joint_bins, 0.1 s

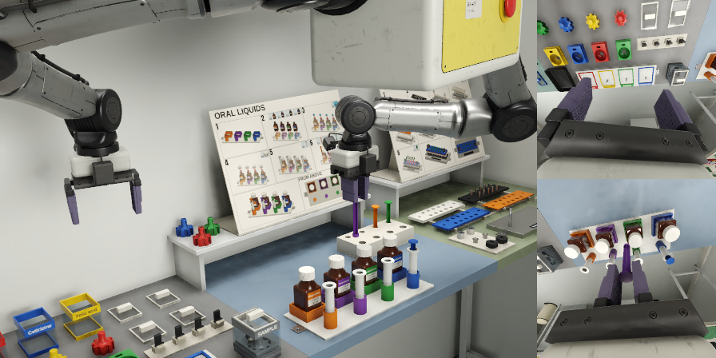R joints -8 42 -29 129 31 -97 57, 273 -255 1084, 1 0 -100, -21 -98 0, 19. L joints 80 46 -110 105 74 -66 36, 472 231 1159, 0 0 -100, -47 -88 0, 94. Torso joints 676. Base. Camera -389 795 1486, 63 -73 -28, -77 -64 -5

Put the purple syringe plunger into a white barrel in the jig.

125 121 119 132 116 124 134 1 128 128 128 128 128 128 128 255 128 128 128 128
